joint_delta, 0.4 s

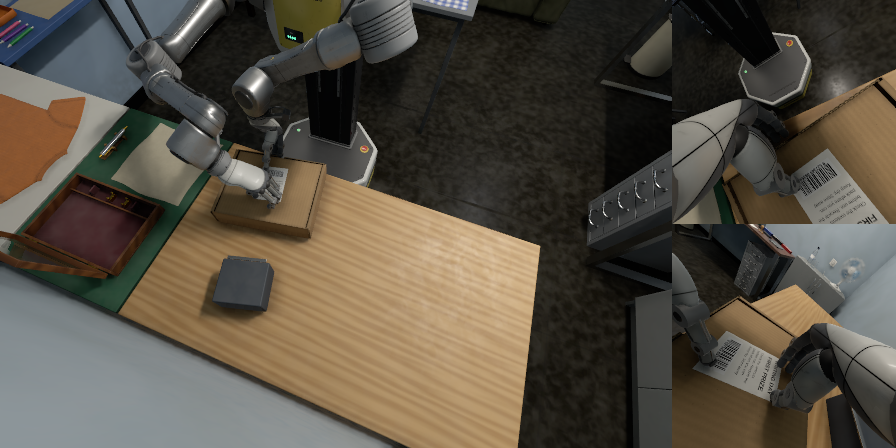R joints 75 29 -56 84 98 -67 -32, 657 75 83, 0 7 -100, -11 99 7, 36, tips 14 25 135, 25 77 135, 6 77 135, -11 77 131. L joints 112 38 -107 123 101 -55 -74, 525 35 55, 58 9 -81, 80 12 59, 63, tips 12 -11 134, 25 -90 136, 7 -90 135, -12 -91 131. Torso joints 581. Base. Camera 996 400 812, -40 -13 -90, -34 94 1

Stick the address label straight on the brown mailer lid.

R499500500499500501498501t500499500i500500500m500500500r500500500 L499504499503498500499499t500500500i500500500m500500500r500500500 B500500500
